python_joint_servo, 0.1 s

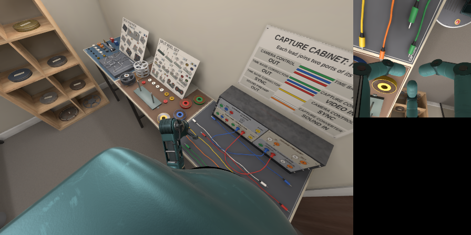R joints -56 5 125 -33 -105 -122, 307 264 942, -1 18 -98, -97 24 5, 26, tips 0 -21 137, 18 11 136, -18 11 137. Torso joints 732. Base. Camera 81 48 1614, 40 37 -84, 68 -73 0
arm.servo_j([-0.982, 0.086, 2.188, -0.570, -1.827, -2.128])
arm.gripper.move(0.026)
arm.move_thumb(0.000, -0.021, 0.137)
arm.move_index(0.018, 0.011, 0.136)
arm.move_middle(-0.018, 0.011, 0.137)
torso.move(0.732)
base.move(0.000, 0.000, 0.000)

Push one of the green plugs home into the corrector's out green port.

arm.servo_j([-1.026, 0.149, 2.070, -0.639, -1.839, -2.245])
arm.gripper.move(0.027)
arm.move_thumb(0.000, -0.022, 0.137)
